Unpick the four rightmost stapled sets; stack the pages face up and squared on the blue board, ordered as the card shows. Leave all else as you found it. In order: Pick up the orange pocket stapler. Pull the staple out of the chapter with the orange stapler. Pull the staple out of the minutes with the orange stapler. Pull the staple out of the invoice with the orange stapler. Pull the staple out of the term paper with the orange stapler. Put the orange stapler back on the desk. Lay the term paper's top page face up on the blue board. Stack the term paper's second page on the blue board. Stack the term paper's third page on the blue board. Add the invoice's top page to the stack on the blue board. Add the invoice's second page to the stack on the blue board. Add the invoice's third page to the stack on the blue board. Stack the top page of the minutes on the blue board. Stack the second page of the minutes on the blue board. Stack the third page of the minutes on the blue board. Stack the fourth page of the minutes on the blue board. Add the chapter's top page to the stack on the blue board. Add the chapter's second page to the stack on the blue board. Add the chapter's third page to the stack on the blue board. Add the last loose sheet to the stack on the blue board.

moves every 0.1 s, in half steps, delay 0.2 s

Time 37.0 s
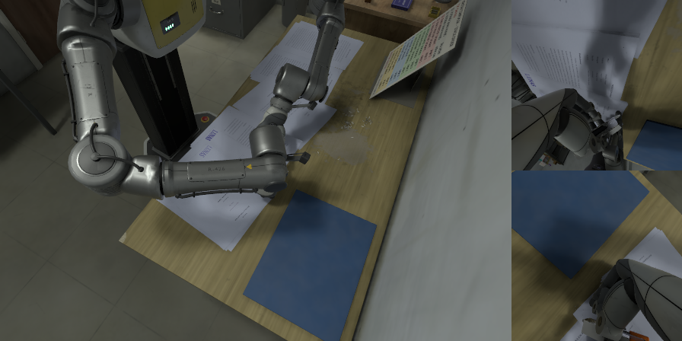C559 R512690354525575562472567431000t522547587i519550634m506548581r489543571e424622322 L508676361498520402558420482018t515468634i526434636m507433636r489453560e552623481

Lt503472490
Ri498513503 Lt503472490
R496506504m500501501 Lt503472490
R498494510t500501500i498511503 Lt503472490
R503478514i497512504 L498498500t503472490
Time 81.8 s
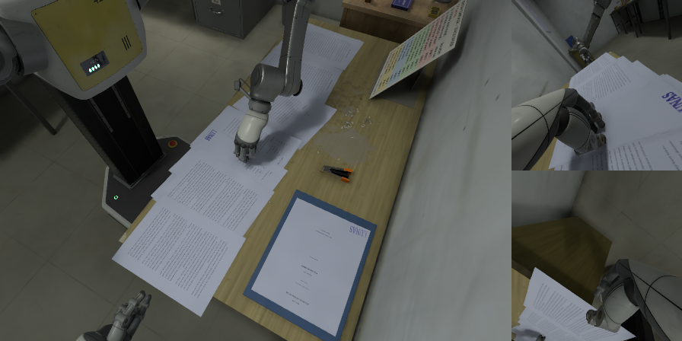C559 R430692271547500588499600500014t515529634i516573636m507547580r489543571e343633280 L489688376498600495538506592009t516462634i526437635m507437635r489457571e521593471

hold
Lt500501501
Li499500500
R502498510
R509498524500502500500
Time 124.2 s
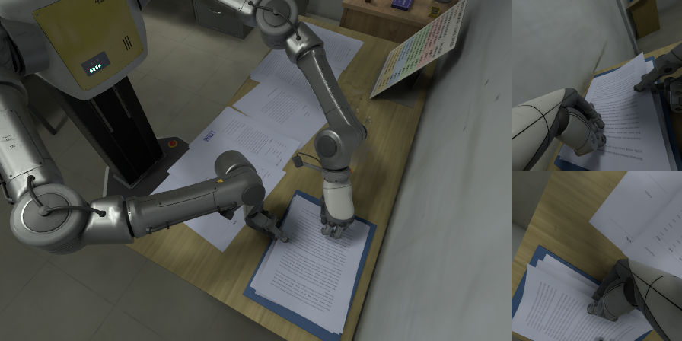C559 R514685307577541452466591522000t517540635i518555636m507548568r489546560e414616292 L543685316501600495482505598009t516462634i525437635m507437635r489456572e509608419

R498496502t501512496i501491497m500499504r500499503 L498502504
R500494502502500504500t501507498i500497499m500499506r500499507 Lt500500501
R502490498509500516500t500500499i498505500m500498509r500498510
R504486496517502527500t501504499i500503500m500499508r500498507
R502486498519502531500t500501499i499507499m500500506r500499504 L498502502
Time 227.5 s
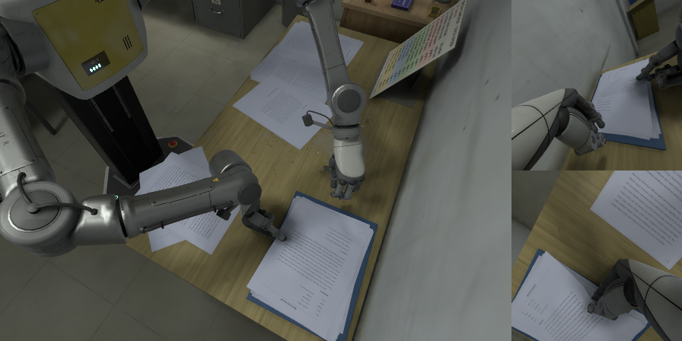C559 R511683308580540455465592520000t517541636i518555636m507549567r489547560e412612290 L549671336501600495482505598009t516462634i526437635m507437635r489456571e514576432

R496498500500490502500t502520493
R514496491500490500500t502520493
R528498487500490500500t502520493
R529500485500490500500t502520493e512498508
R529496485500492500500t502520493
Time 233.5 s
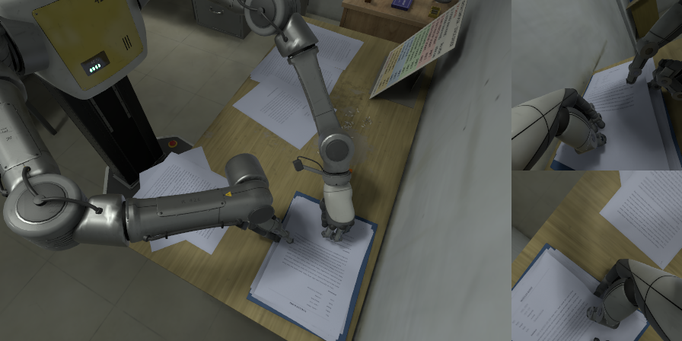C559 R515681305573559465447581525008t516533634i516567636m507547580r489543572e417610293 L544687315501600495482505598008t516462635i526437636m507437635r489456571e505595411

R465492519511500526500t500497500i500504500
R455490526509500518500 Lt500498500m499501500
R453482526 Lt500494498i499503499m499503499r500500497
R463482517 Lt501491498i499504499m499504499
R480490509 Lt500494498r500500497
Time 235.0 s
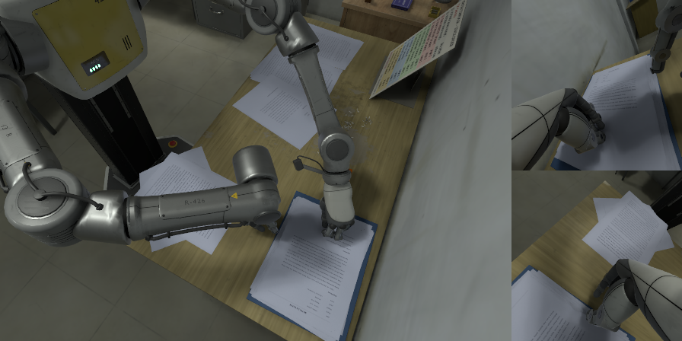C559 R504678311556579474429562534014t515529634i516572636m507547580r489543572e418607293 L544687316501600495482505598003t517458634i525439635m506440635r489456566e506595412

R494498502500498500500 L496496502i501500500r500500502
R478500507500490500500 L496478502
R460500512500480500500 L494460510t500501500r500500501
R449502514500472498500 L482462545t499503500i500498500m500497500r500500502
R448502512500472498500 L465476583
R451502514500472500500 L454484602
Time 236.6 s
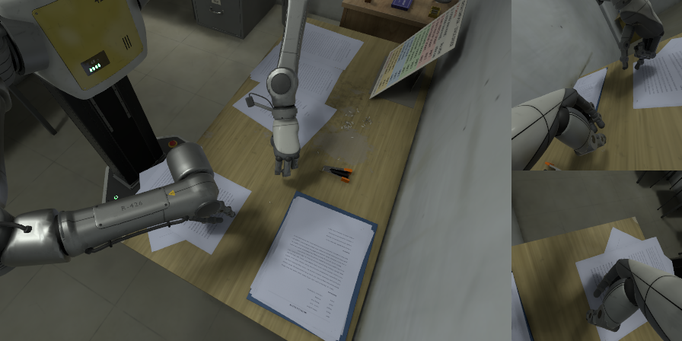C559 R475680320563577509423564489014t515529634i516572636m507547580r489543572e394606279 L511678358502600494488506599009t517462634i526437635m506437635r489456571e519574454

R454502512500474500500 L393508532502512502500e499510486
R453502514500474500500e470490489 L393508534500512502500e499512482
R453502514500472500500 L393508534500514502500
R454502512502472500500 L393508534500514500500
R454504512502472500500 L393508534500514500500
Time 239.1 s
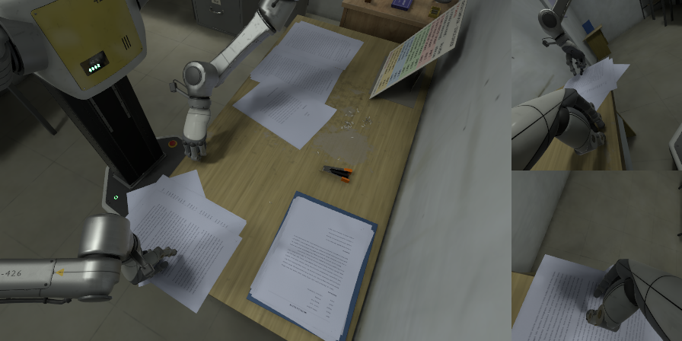C559 R442685294550575544443566451015t515529634i516573635m507547580r489543572e353598272 L451689377499600495513505599006t517460634i526438635m506437635r489456571e518591440

R460494452529484477500i501495499 Lt499505502
R460496450529484477500e448514510
R460498450529484477500 Lt499505501
R462500451529484475500
R468508459527486475500
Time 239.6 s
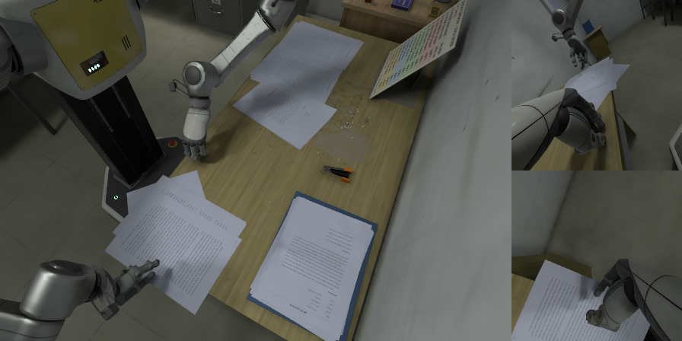C559 R434681285555553564462585463015t515529634i516573636m507547580r489543572e337599274 L451688377500600495513505599008t516462635i526438635m506437635r489456571e518590440

R475518467529486475500
R485532481529484477500
R494544490529484477500
R498552496529484477500
R498550498527486479500
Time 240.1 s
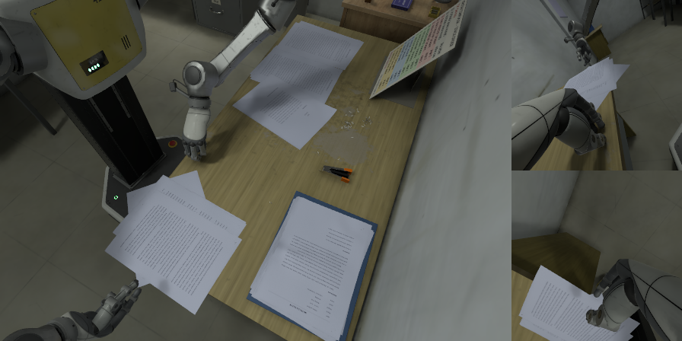C559 R427684275553522582485597483014t515529634i517572635m507547580r489543572e333611276 L451688377500600495513505599009t516462635i526438635m506437635r489456571e518590441

R498530502516492487500
R500508504506498494500
hold
Lt499503500
hold
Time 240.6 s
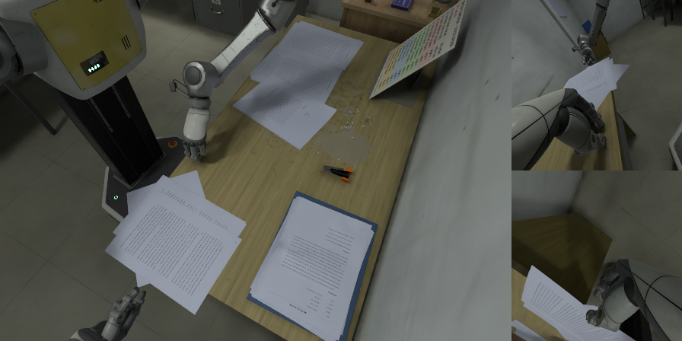C559 R426692274546499589501600500014t515529634i517572635m507547580r489543572e341627279 L451688377500600495513505599009t516463635i526438635m506437635r489456571e518590440

hold
R500498502
R502498502
Lt500502501
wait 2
L500488502
L500476496e498472494
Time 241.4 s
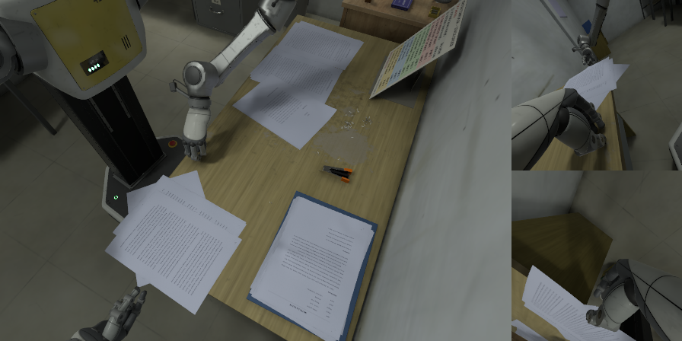C559 R426693274546499589501600500014t515529634i517572635m507547580r489543572e341628279 L451688377500600495513505599009t516463634i526438635m506437635r489456571e518590440

L497478466498502500500t500499500e491470470
L493492432500506500500e482478443
L491500414500506500500t500498499e475486429
L493502414500506500500
L493512430498504500500
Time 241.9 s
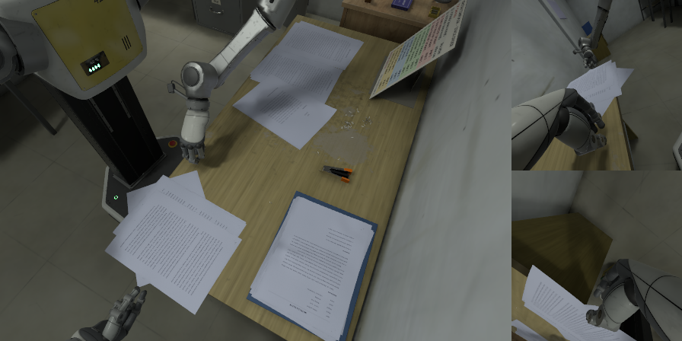C559 R426692274546499589501600500014t515529634i517572635m507547580r489543572e341628279 L450685370500600495514505599010t516463635i526438635m506437635r489456571e516586434

L494520450498504500500
L497516476
R498494502498500502500 L500506498
R496480500488506510500 L503504524498498500500
R496462496477512519500 L506502546498496500500e515508531
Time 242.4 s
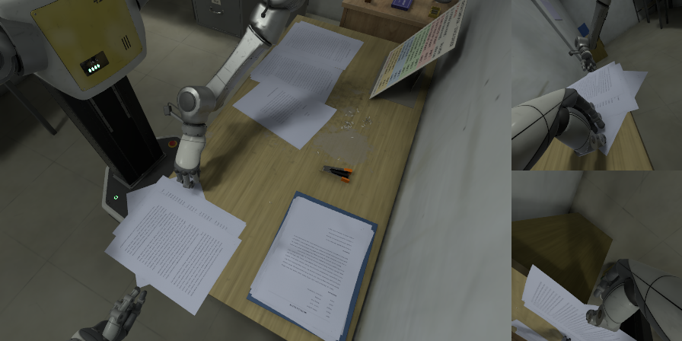C559 R426693274546499589501600500014t515529634i517572635m507547580r489543572e341628279 L449688354499600495518505598008t517462634i526438635m506437635r489456571e511587422

R494450496471514521500 L508502558500496500500t499502501
R494450498471514521500 L508502560500496500500t499503502m501500500
R496452504471514523500 L510502560500496500500
R503456516471514523500e490422494 L510502560500496500500t499504502
R516466547473514521500 L508504560500496500500t499505501
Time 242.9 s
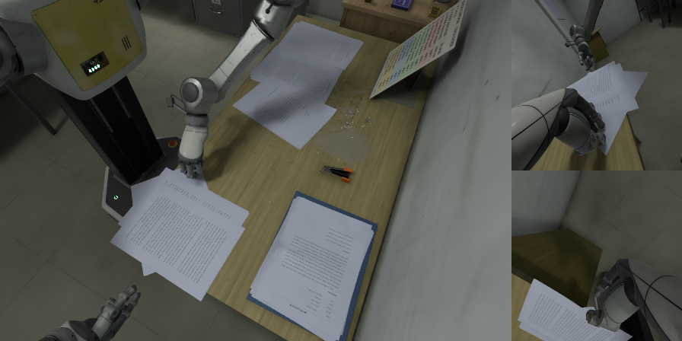C559 R426685273553523582485597483014t515529634i517572635m507547580r489543572e333612276 L450689363499600495516506599006t517459634i526437635m507437635r489456571e515588430

R531474579473514521500 L508504556500496500500t499506501e514508543
R540480603475514521500 L505504538
R533484585481510517500 Lt499507501
R516494543490504510500
Lt499507501
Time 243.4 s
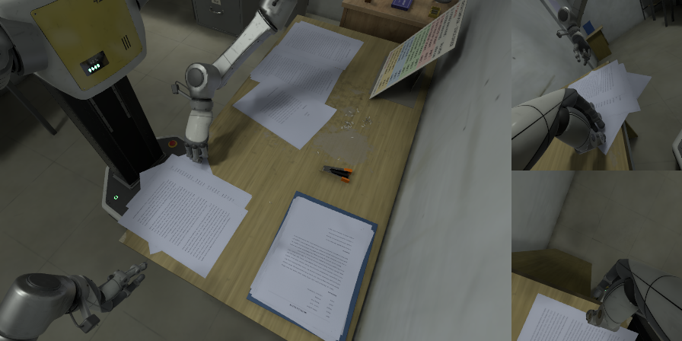C559 R431679286555552565464585463014t515529634i517572635m507547580r489543572e333596275 L452688376499600494513506599006t517460634i526437635m507437635r489456571e518590441

Lt499507502
hold
Lt499506502
L500498502
Lt499507501
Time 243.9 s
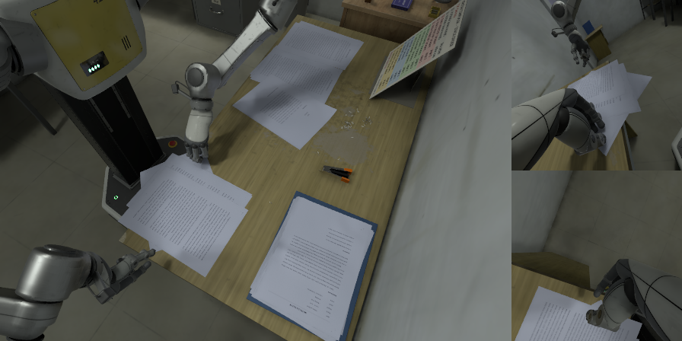C559 R433678291554557562459582460014t515529634i517572635m507547580r489543572e336595275 L452688376500600494513506599008t517461634i526437635m507437635r489456571e518590441

hold
hold
Lt500501500
hold
Lt500499500
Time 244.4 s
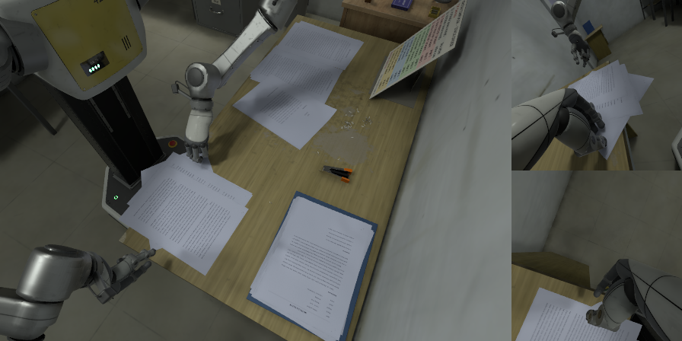C559 R433678291554557562459582460014t515529634i517572635m507547580r489543572e336595275 L452688376499600495513505599013t516466635i526437635m507437635r489456571e518589440

Lt500499500
R507500516496502502500 L500502504t500498500
R522504549486506509500 L502506508
R537508581481510515500 L504508512t500498500
R546510592477512519500 Lt500498500
R543516586477512519500
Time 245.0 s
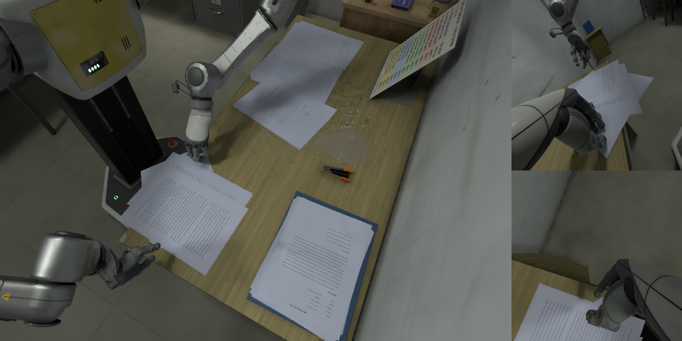C559 R436679297554562557455578457014t515529634i517572635m507547580r489543572e339595274 L453688376500600495513505599009t516463635i526437635m507437635r489456571e518589441

R535526569481510515500
R524528547486506511500 Lt499503501
R511516524 Lt499504501
hold
Lt499504501
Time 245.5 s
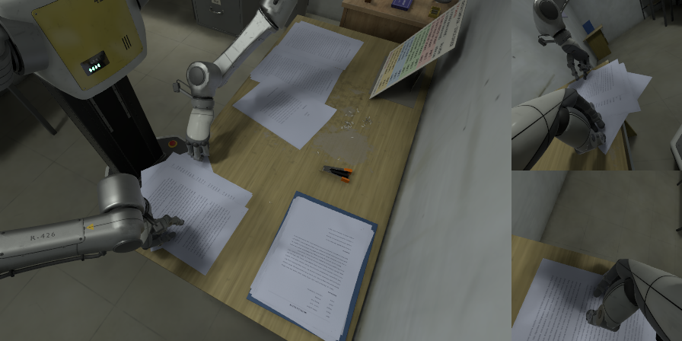C559 R445686314549576542442564450014t515529634i517572635m507547580r489543572e362601272 L453688377499600495513505599006t517460634i526437635m507437635r489456571e519590442

Ri499501500 Lt499505501
hold
Ri499502500
R498500496 Lt499506501
R497500480i499502501
R494500458i499503501
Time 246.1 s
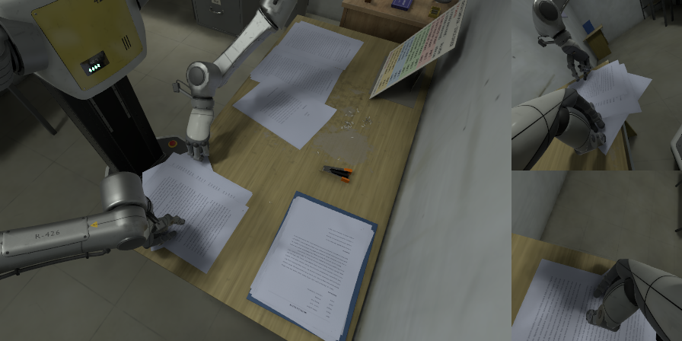C559 R445686314549577542442564450013t515529634i516571635m507547580r489543572e364601272 L453688377499600495513505599007t517460634i526437635m507437635r489456571e519590442

R492502440 Lt499506502
R489502430 Lt499507502
R491500424
R494500436i499505501e478490499
R497500464e494494500 Lt499507502
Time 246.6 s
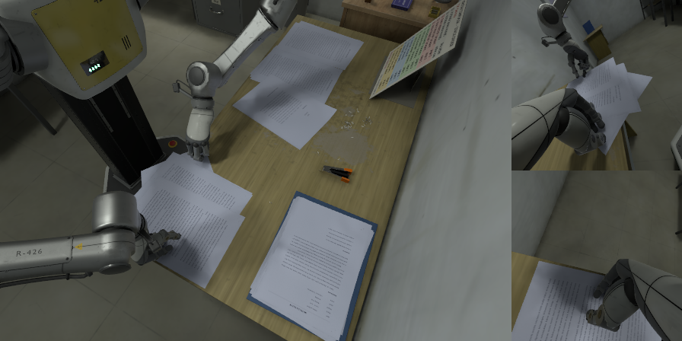C559 R443686302548577542442564450013t515529634i516570635m507547580r489543572e358600272 L453688377499600495513506599007t517461634i526437635m507437635r489456571e519590442

R498494488502500496500i499506501 Lt499507502
R496478496508498490500i499507501
R488472490515494483500 Lt499507501
R477478475521490481500i501500500 Lt499508501
R468490461527486479500i501497500
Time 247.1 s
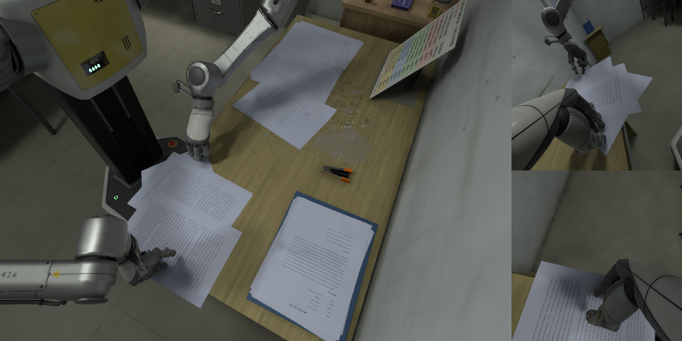C559 R442685293551574544444567451015t515529634i516574636m507547580r489543572e352598272 L453688377499600495513505599008t517461634i526437635m507437635r489456571e519590442

R464496455529484477500i500497499
R462498453529484475500
R464498453529486475500
R466502457529486475500
R471510463529484475500 Lt499507502
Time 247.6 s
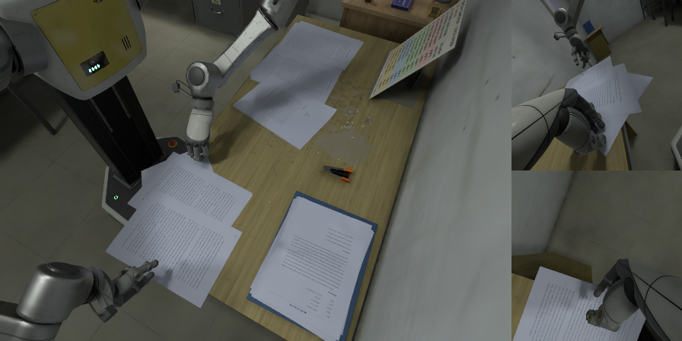C559 R434681284555552565463585463014t515529634i516573635m507547580r489543572e336599275 L453688377499600495513505599009t517462634i526437635m507437635r489456571e519590442

R479522473529484477500
R489536484529484477500
R496548494529486477500
R498552496529486477500
R498544498523488479500
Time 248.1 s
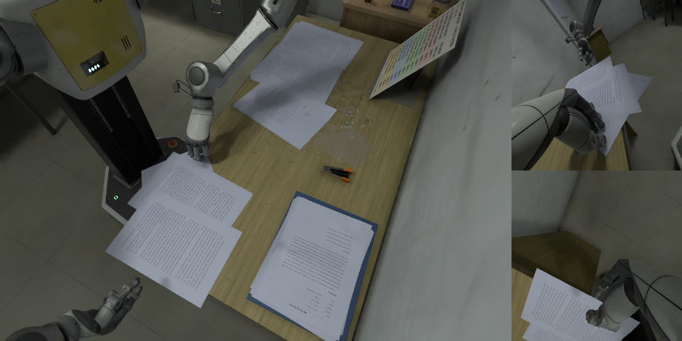C559 R427684276552521583486598484014t515529634i516573635m507547580r489543572e333612276 L453688377500600494513506599008t517462634i526437635m507437635r489456571e519590442

R500522502514492487500
R500504504
hold
hold
R511500520
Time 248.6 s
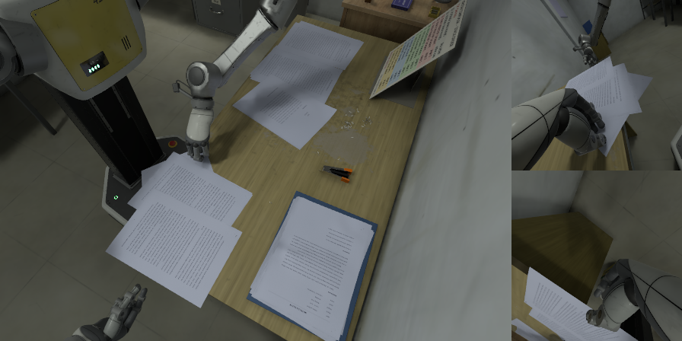C559 R427692275546499589501600500014t515529634i516573635m507547580r489543572e340628279 L453688377499600495513505599009t516462634i526437635m507437635r489456571e519590442

R521500537498498502500t500502500i500499500
R524498547t500501500i501500500
R522496545500500500500t501505499i501496499m499500499r500500499e504496498
R515498535t500501500i500499500m499500500r500500499
R511498524t500503500i499498500r500501500
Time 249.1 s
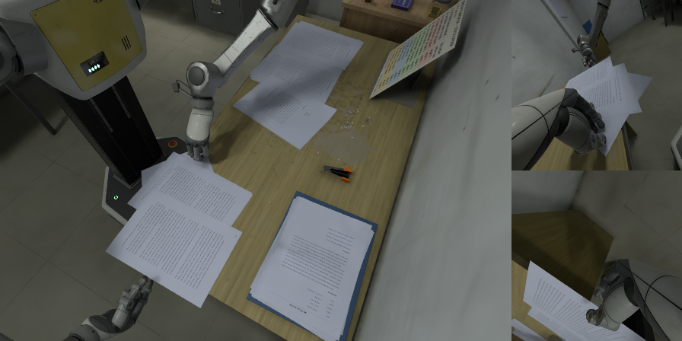C559 R430692281545500589500600500013t515530634i516572635m507547580r489543572e340627279 L453688377499600495513505599008t517462634i526437635m507437635r489456571e519590442

Rt500503501i499498501r500500501 Lt499508502
Rt501504500i500497500
R500496502t501505500i501496500
Rt501505500i501495500
Ri500496500
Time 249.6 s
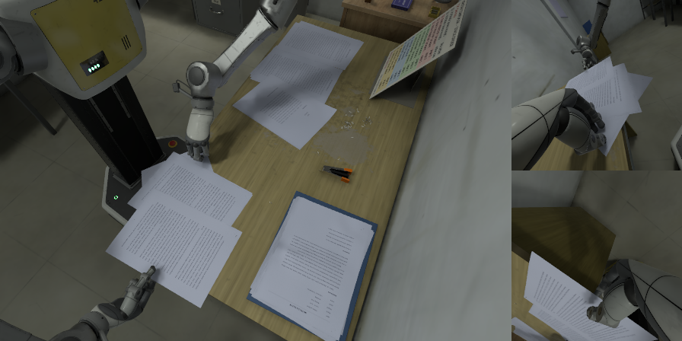C559 R433692286545500589500600500007t516535635i516569635m506547580r489543572e340627279 L453688377499600495513505599008t516462634i526437635m507437635r489456571e519590442

Rt501504500i500495500
Rt501504500i500495500
R500494502498500502500t501504500i501495500
R500468504490500504500t501504500i501495500
R500440506482500509500t501504500i501495500
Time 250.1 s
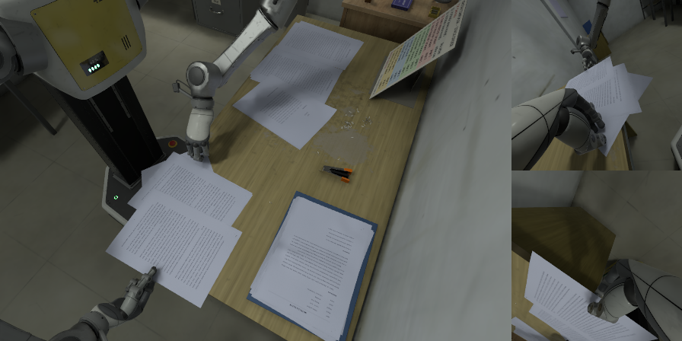C559 R433692286545500589500600500000t517542634i517562636m506547580r489543572e340627278 L453688377499600495513505599008t516462635i526437635m507437635r489456571e519590442

R502424508482502509500t501505500i500494499
R504420510486502507500t501507499i500493498 L502504504
R504418512490502506500t501507498i501493498r500500499 L500488504
R504416512490502506500t501512496i502487496m500500498r500500497 L504470502
R505412514490502504500t502518493i503481493m501500496r500500497 L520460495t500499500
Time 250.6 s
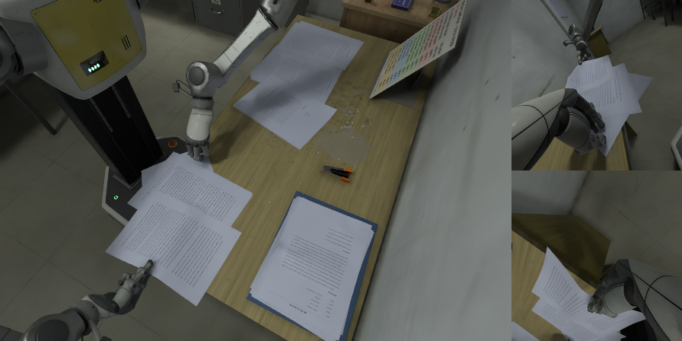C559 R433679287546513588494599488000t517543636i517559637m506547580r489543572e335613276 L453688377499600495513505599009t516462635i526437635m507437635r489456571e519589442

R505408514490504504500t502519493i503481493r500500497 L538462491t501494499e499450524
R505404514490504506500t502520493m500500497r500500497 L546466490t501494498e499450528
R507400514488504506500t502520493m500500497r500500497 L550466488e499454532
R513398516488506506500t502520493m500500497r500500497 L550468488t500498499e499458532
R521398515490512506500t502520493m500500497r500501497 L550468488e495458524
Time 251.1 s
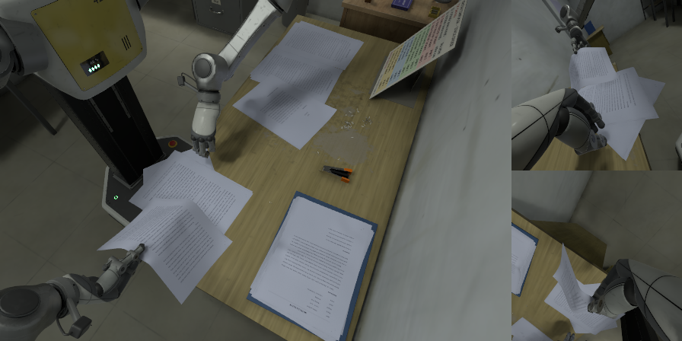C559 R435656290549524584488597480000t517543636i517558636m507547576r489543567e331597276 L459680375500600494513506599010t516464635i526437635m507437635r489456571e519579447

R537406515492522506500t502520493m500500497r500501497 L550470488e495462522
R553418514492530506500t502520493m500500497r500501497 L552470488e495468524
R562440512496536504500t502520493m500500497 L554476488498498500500e495474520
R564456507498538502500t502520493m500501497r500501498 L555480486498496500500e497480516
R564468507500538500500t502520493 L555484486500496500500
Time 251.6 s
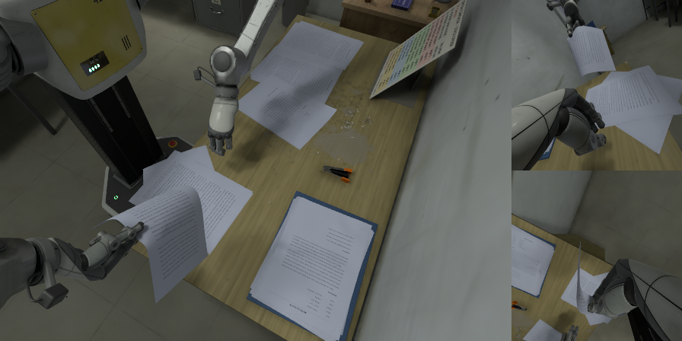C559 R443632293559534573478594473000t517543636i517558636m507548571r489544562e332585276 L473672371499600494513506599009t516462634i526437635m507437635r489456571e517569454

R564470507498540500500t502520493r500502499 L555488486500494500500
R564472509498540500500t502520493 L557494486500494500500
R564474509498540500500t502520493 L557498486500494500500
R568480509500540500500t502520493e562486494 L557498486500492498500
R570484511500540498500t502520493 L555500486500492498500
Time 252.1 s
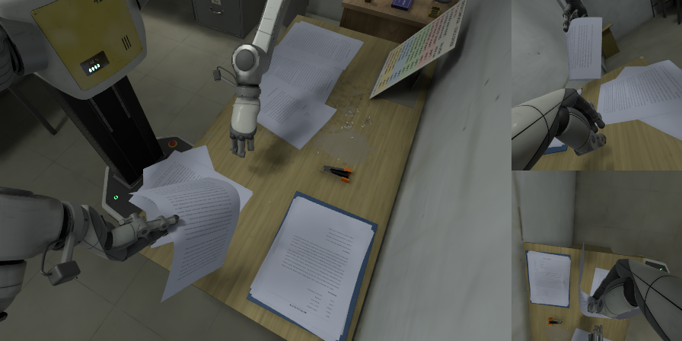C559 R461624293580536548469593481000t517543636i517558636m507549568r489547560e343582274 L487669367499600494509506599009t516462634i526437635m507437635r489456571e517565458

R575490513500538494500t502520493 L556500488498492500500
R577498513498538494500t502520493 L558500488498494500500
R579506515498540492500t502520493 L557500486500494500500
R583512517498540490500t502520493 L557500486500492498500
R583520517498538488500t502520493 L555500486500492498500
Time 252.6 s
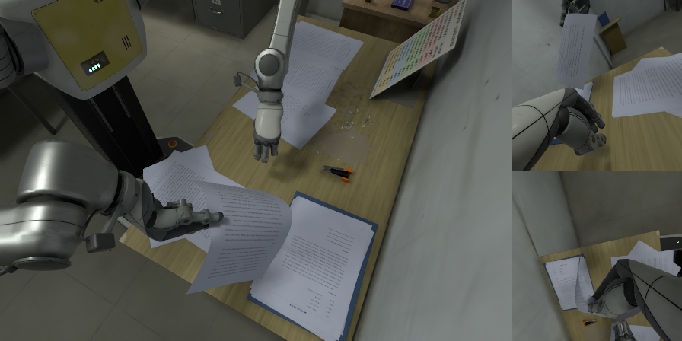C559 R481621294593534517467594493000t517543636i517558636m507549568r489547560e360579273 L503669363499600494502506600009t516462634i526437635m507437635r489456571e517566459

R585528519497536486500t502520493 L555500486498492498500
R587536519497536482500t502520493 L557500486498492500500
R587540521497536482500t502520493 L557500486500492500500
R587542521497536482500t502520493 L555500486500494498500
R587544519495536482500t502520493 L555500484500494498500
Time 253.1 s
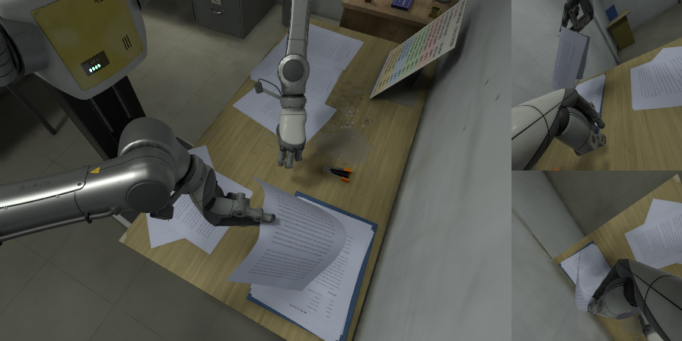C559 R504626296596522485478598500000t517542636i517558636m507549568r489547560e384581276 L518670358500600494496506600009t516462634i526437635m507437635r489456571e517568456

R587546521495536480500t502520493e612540554 L555500486500492498500
R583550521495534482500t502520493 L555500486500492500500
R547568516498522488500t502520493 L555500486498492500500
R504590510t502520493 L555500484498492498500
R480602505502502502500t502520493 L555498484500494498500
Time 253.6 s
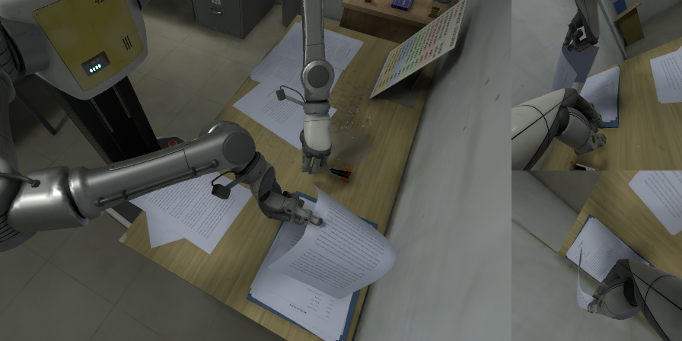C559 R527637300589505456495600502000t517542636i517558636m507549568r489547560e412590288 L533670354500600495490505599009t516462634i526437635m507437635r489456571e517570452

R474602507502500506500t502520493 L553498482500494498500
R472596509504500510500t502520493e504548508 L555500484500492498500
R472592513507500514500t502520493e506540510 L553500486500492498500
R472582513509500518500t502520493 L532498493
R472572513511500522500t502520493 L510498498
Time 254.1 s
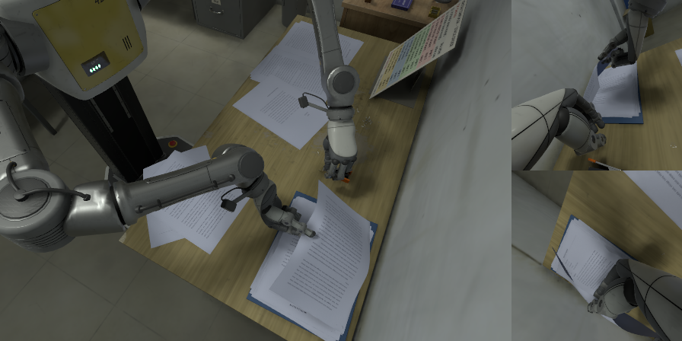C559 R525662302588507452493600503000t517542636i517558636m507549568r489547560e415604291 L548671350500600494483506598009t516462634i526437635m507437635r489456571e517574445

R470554513515500525500t502520493
R472534511515500527500t502520493 L496496494
R476520511515500525500t502520493 L484498459
R480510511513500522500t502520493 L475498427
R486504505509500514500t502520493 L478498437
